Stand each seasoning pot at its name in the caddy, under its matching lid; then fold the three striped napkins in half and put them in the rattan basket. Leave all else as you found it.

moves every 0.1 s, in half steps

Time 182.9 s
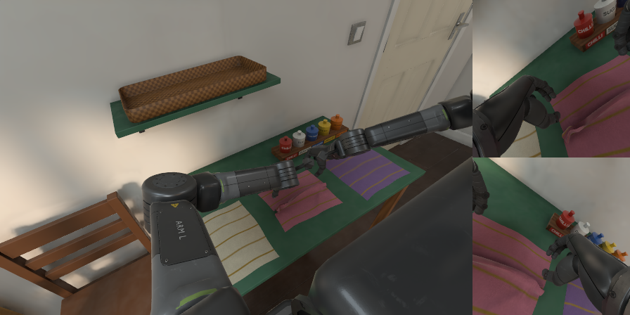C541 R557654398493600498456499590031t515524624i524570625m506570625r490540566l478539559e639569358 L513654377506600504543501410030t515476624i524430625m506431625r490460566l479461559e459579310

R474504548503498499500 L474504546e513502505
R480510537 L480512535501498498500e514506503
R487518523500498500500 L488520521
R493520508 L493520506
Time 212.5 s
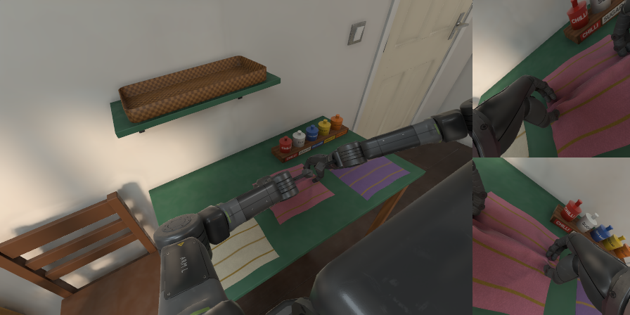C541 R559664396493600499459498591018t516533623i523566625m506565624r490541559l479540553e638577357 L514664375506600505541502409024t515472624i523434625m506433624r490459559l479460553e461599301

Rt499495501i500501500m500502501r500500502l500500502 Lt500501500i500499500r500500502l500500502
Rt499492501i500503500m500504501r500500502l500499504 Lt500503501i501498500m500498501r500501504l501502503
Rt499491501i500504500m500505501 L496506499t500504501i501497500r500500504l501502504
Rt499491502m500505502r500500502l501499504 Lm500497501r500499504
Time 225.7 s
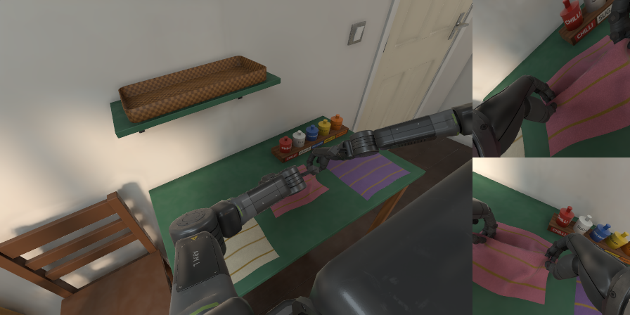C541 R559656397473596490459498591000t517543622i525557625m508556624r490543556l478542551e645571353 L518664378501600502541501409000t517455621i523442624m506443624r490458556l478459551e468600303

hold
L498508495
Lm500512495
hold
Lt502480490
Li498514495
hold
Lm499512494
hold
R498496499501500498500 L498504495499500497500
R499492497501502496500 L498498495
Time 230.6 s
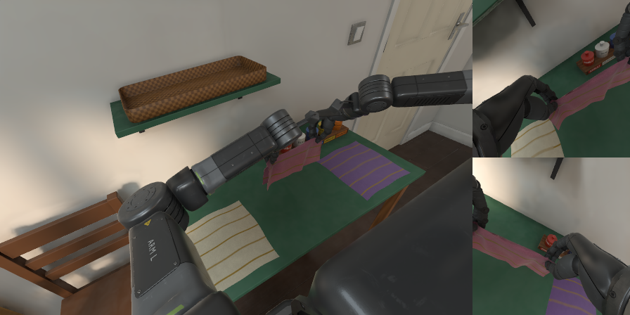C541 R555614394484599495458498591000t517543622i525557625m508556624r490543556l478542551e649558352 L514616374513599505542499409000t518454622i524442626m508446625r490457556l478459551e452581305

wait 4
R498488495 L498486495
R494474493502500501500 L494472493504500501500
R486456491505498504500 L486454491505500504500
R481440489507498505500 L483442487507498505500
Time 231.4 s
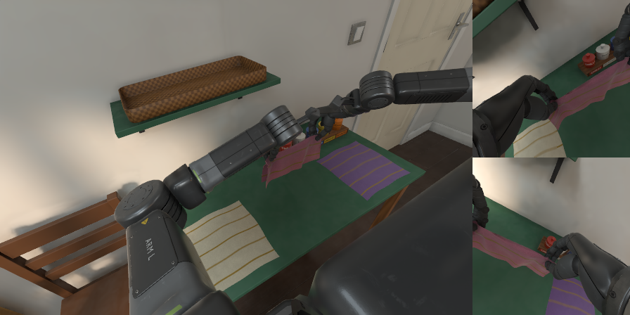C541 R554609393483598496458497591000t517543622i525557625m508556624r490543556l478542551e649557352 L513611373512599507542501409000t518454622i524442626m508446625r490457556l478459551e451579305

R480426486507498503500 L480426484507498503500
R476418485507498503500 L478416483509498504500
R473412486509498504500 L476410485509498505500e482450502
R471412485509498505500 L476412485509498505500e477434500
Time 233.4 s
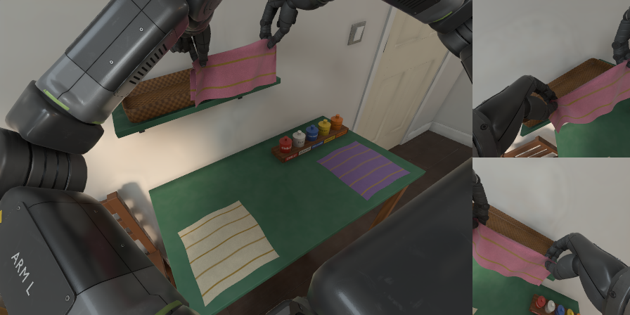C541 R514535394468592523455464582000t517543622i525558625m508556624r490543556l478542551e612532369 L474535372495593537544535418000t519454622i524442626m508446624r490457556l478459551e432539292

R469492527503500503500 L468492529504500501500
R481494516503500503500 L481494516
R493498508 L492498505
hold
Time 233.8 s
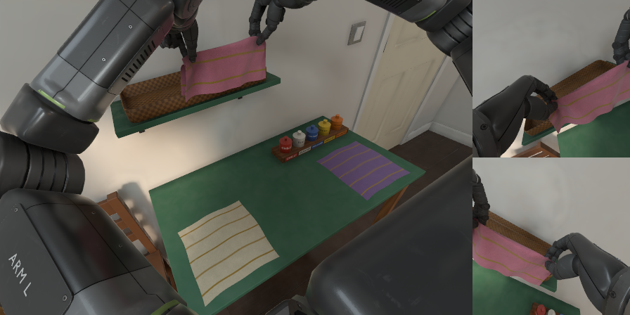C541 R509535398467591524456462581000t517543622i525558625m508556624r490543556l478542551e609532370 L469534376495592539544537418000t519454622i524442626m508446624r490457556l478459551e431539291

hold
hold
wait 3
R498500499 L497500501
R494504504 L496504505
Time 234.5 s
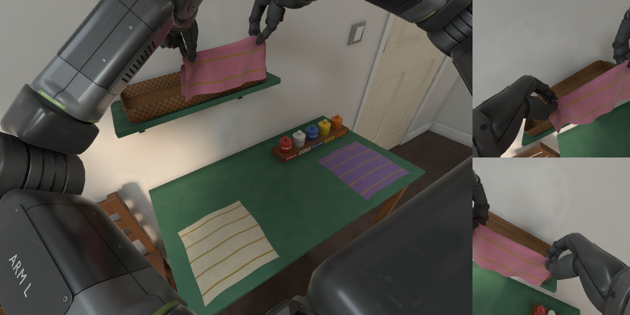C541 R509535399467591525456462581000t517543622i525558625m508556624r490543556l478542551e609532370 L468535377495592539544537418000t519454622i524442626m508446624r490457556l478459551e431540291

R490510509 L491510512502500501500
R485516516 L487516517
R483522522 L481522521
R481524523 L481524523
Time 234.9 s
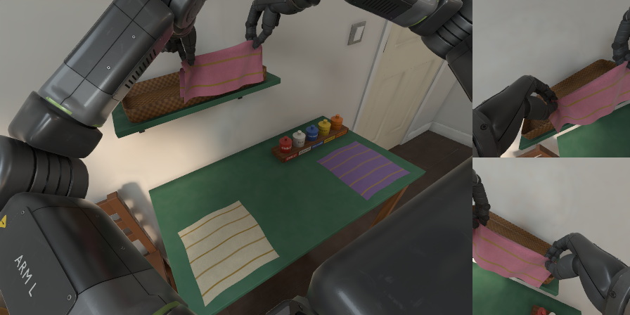C541 R507537401467591524456462581000t517543622i525558625m508556624r490543556l478542551e607534371 L467537380495592539544538418000t519454622i524442626m508446624r490457556l478459551e431542292

R482524525 L480524525
R482522525 L482524525
R481522527 L483524528
R483522528 L483522528
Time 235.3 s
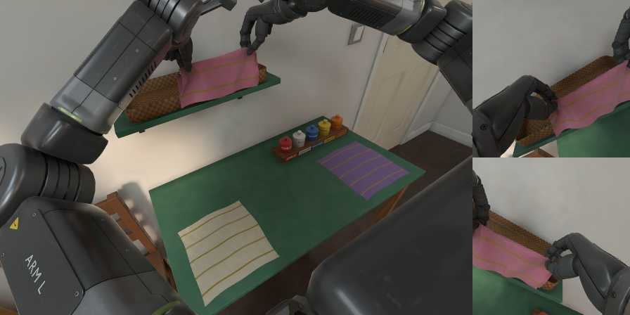C541 R502543408467591524456462581000t517543622i525558625m508556624r490543556l478542551e604536372 L462543386495592539544538418000t519454622i524442626m508446624r490457556l478459551e431546293

R483522528 L483522528
R483522528500500500500 L483522528
R482522530 L482522530
R484522530e484504503 L483522528
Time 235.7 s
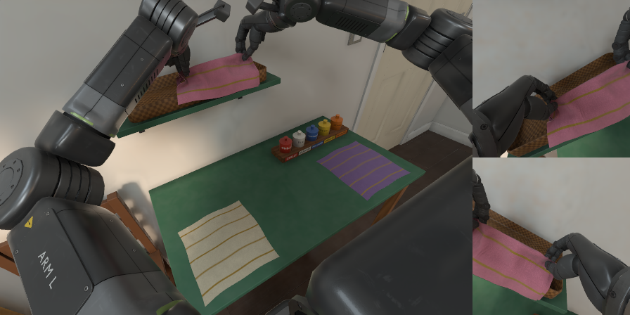C541 R499548414467591524456463581000t517543622i525558625m508556624r490543556l478542551e601539373 L459548392494592539544538418000t519454622i524442626m508446624r490457556l478459551e432549294

R483522528e484504503 L485522529
R484522526e482510504 L483522528
R483520528 L483520528
R485524529 L483524528
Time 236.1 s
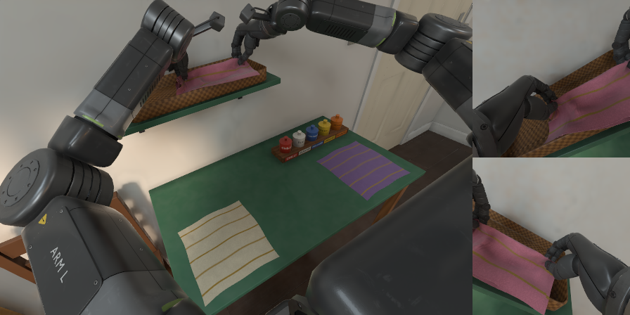C541 R496553420467591524456463582000t517543622i525558625m508556624r490543556l478542551e597541374 L455553399495592539544537418000t519454622i524442626m508446624r490457556l478459551e434551296

R483520528 L485522529
R484522530 L482522530
R482520530 L482518530502498501500
R483516528 L483516528e511500511
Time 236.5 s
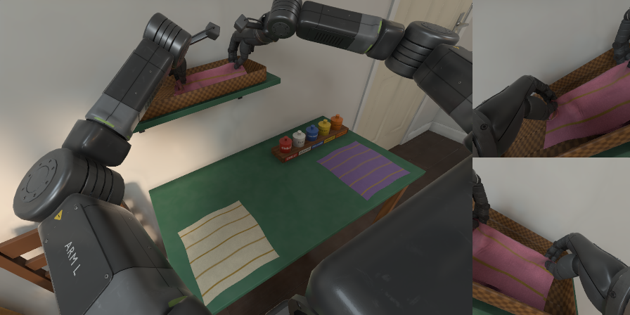C541 R492558427467591524456463581000t517543622i525558625m508556624r490543556l478542551e593543375 L452558405494592539544538419000t519454622i524442626m508446624r490457556l478459551e436553298

R485512524 L485512524
R488508521 L486508520
R492504514 L492504514
R495500509 L495502509
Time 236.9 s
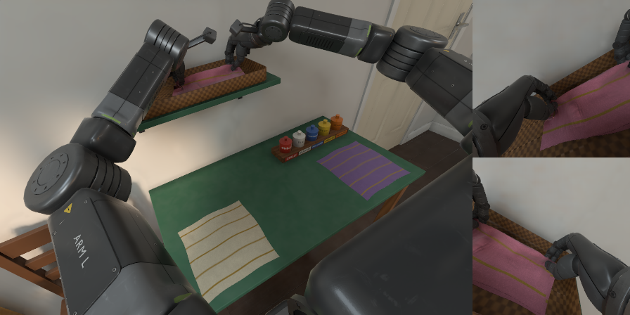C541 R490560432467591524456463581000t517543622i525558625m508556624r490543556l478542551e589545375 L449560410494592539544538419000t519454622i524442626m508446624r490457556l478459551e438553300

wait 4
R501498498
hold
hold
R501498496 L501498498
hold
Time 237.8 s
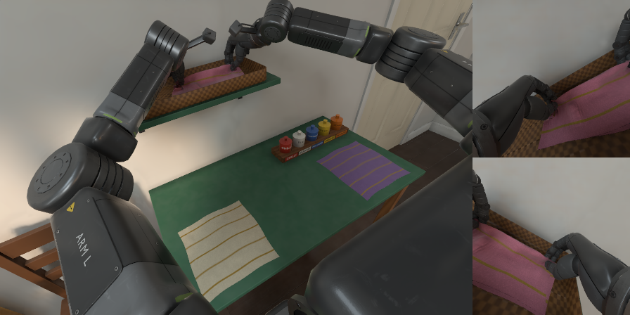C541 R489560432467591524456462581000t517543622i525558625m508556624r490543556l478542551e589545375 L449560411494592540544538419000t519454622i524442626m508446624r490457556l478459551e438553301

hold
R501498498
hold
Rt501518492i497489496m498491496r500499502l501499501 L499498497t499484492i498513495m498509495r500501502l500501501
R498500499t499503499i498497499m498499499r500498507l501499503 L498500499502502501500t498498499i499506498m498502499r500501504l501502505
R497500501502500501500t498492502i499502501m499504501r500498505l500498504 Lt497511502i500498500m499494501r500502508
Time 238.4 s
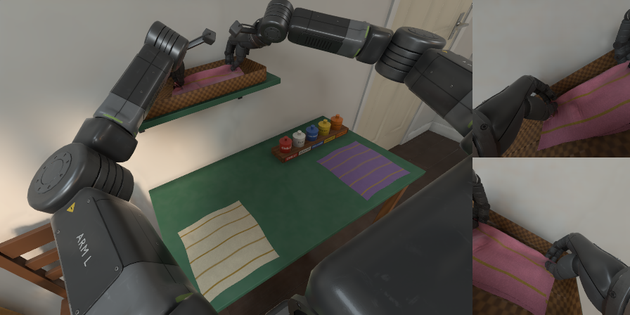C541 R489561433467591524456462581000t516542623i524558625m506556624r490541560l479541553e589545375 L449561411494591540544539419000t518456623i524443626m506446624r490459559l479460554e438553301

R497500501t499491502m500504501r500499503l500499503 L498500499t497510502i499500500m500496501
R499500502504502501500t499487502i500506500m500507501r500500502l501498504 L498498499502500501500t497515502i500493500m500491501r500501504l500500502
R501498503t500495501i500502500m500503501r500500502 L497498501504500501500t499505501i500498500m500497500r500500502
R501498503504500501500t500494500i500505500m500505500r500500502 L496498500t500506500i500494500m500494500r500500502l500500502
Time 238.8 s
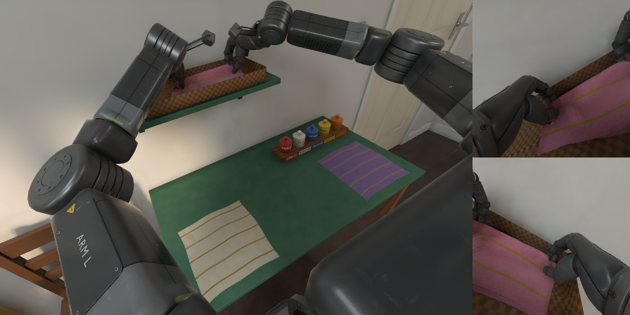C541 R489561434466590526457460581016t515531625i523562625m506562626r490540563l479539558e589546375 L448561412494591541543540419014t515468625i524439626m506439625r491460565l479461557e438554300

R501496503t500499500i500502500m500501500r500500502l500500502 L496498500504500501500t500501500i500498500m500498500
R499498502504500501500t500495500i500506500m500506500r500500502 Lt500507500i500493500m500494500l500500502
R499496502t500495500r500500502 L498498499504500501500t499507500i500495500
L496498499t499507500
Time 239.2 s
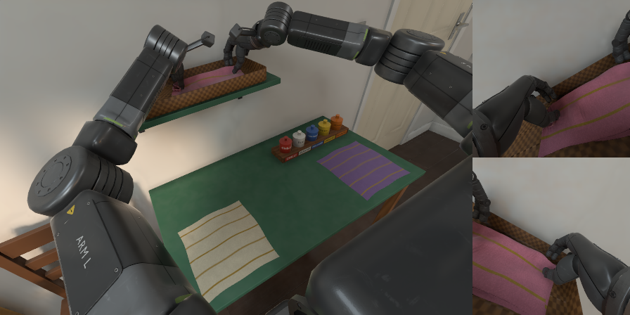C541 R489561435466590528457459580026t515527624i523568626m506568626r490540566l479539559e589546375 L447560412493590544543542420025t515473624i524432626m506433625r490460566l479461559e438554300

R501498498502500501500 Lt499506500
L499500497t499506500
R501498498t499497500 Lt499506500m500499500
R500494500 L499496497
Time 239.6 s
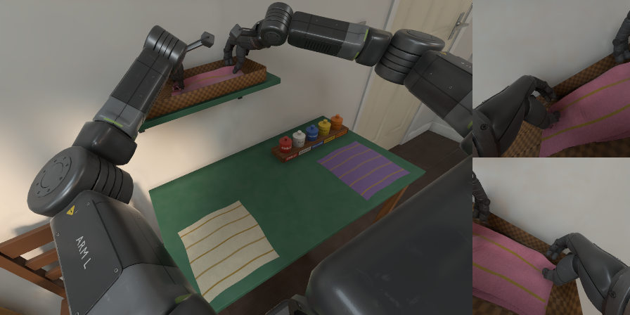C541 R489561435465589528457458580027t516526624i523568626m506569626r490540566l479539560e589546375 L447560412493590544543542420028t515475624i524432626m506432625r490460566l479461559e438554300

R502490501502500501500t499496500i500501500 L496490499501500503500i500499500
R504486501504500501500 L494486498503500503500t499505501
R504484501504500501500t500499500 L496486499t499502501
R502484501504500501500t500501500 L497484497504500501500t500498500
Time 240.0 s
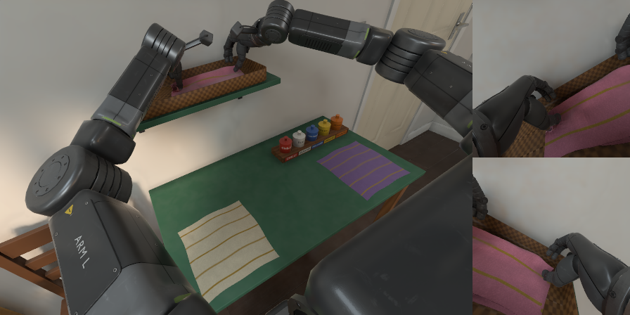C541 R489558436465589530457456579031t515523624i523569626m506569626r490540566l479539560e589546375 L446558413491589545542544421034t515480625i524431626m506431625r490460566l479461559e437554300

R502484501e501490498 L497484497t500496500
R503480497 L498480493
R507476492t500501500 L502478490
R506474489498500499500 L504474489498500499500t500499500
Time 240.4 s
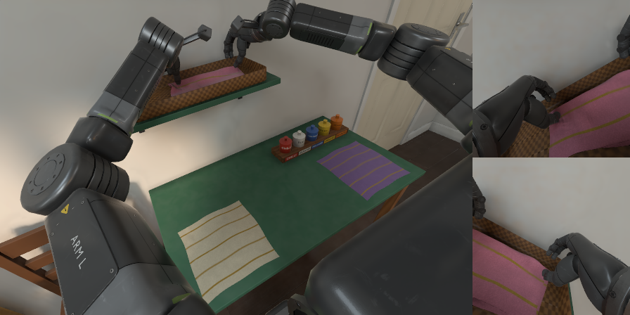C541 R490555436464588531458455579030t515524624i523569626m506569626r490540566l479539560e590544375 L446555412491589546542545421030t515476624i524431626m506431625r490460566l479461559e437552300

R506476489 L502474488
R506476489498500499500 L502474488499500497500
R506476489498500499500 L503478486
R506474489 L505476487498500499500
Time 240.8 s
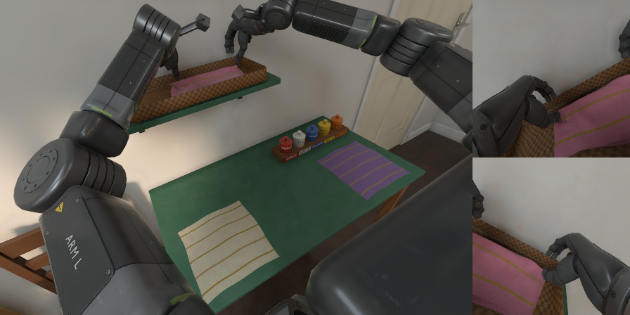C541 R491550434465589529457457580030t515524624i523569626m506569626r490540566l479539560e590541374 L446551410492589545543543421030t515476624i524431626m506431625r490460566l479461559e437550299

R506476489498500499500 L504476489496500499500
L503482493
hold
R501498496
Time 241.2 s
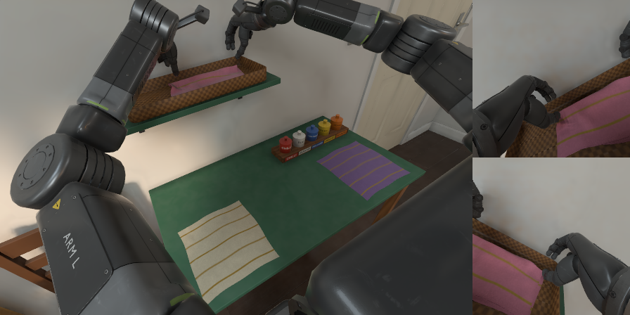C541 R492548433465589529457458580030t515524624i523569626m506569626r490540566l479539560e591540374 L447548409493590543543542420030t515476624i524431626m506431625r490460566l479461559e437548300

hold
hold
R503492486498500499500t500499500i500501500m500501500 L503494486t500501500i500499500m500499500
R508488473t500498500i500502500m500503500 L506490472t500502500i500498500m500497500
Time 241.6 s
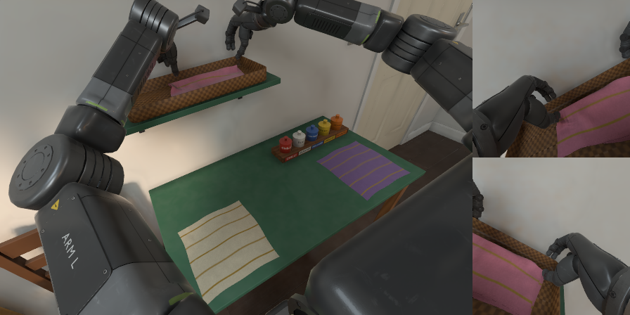C541 R492548433465589528457458580030t515524624i523569626m506569626r490540566l479539560e591540374 L447548408493590543543542420030t515476624i524431626m506431625r490460566l479461559e437548299

R512482456498500499500 L511484455498500499500
R518478441497500497500t500498500i500502500e523482496 L514480439496500499500t500502500i500498500m500498500e475490471
R519476426495498496500t500498500i500502500m500502500e526478495 L518476423496500499500t500502500i500498500m500498500
R521478416495498496500t500498500i500502500e526482495 L518478413494500498500t500502500i500498500
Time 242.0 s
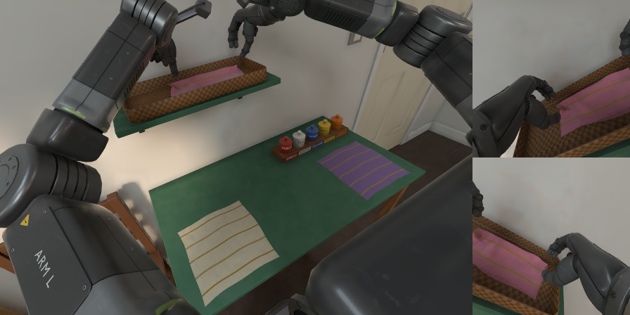C541 R496544420467591526456461581036t515521624i524572626m506572626r490540566l479539560e596537373 L450544395493591542544540419036t515479624i524428626m506427625r490460566l479461559e432547294

R520482407493500497500t500497500i500503500m500503500e524482494 L518482406493500495500t500503500i500497500m500497500
R520486407493500497500i500502500 L517488408493500495500i500498500m500498500
R518492406493500495500t500497500i500503500m500503500 L518494406493500497500t500503500i500498500m500497500
R516500406493500495500 L516500408491500496500i500498500
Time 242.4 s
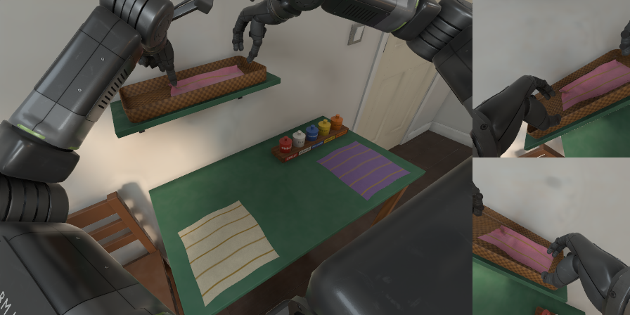C541 R500542401468592522456465582043t515518624i524576626m506576626r490540566l479539560e601534372 L454543377495592538544536418042t514482624i524425626m506424625r490460566l479461559e425546285

R514504405491500495500t500497500i500502500m500502500 L516504408491502496500t501503500i500498500m500498500
R514510407491498495500 L514508407491502495500i500498500e473500452
R511518408491498495500t501498500i500502500m500502500 L511518408491500495500t500502500i500498500m500498500
R507528413491498495500 L510528412489500496500t500502500i500498500m500498500
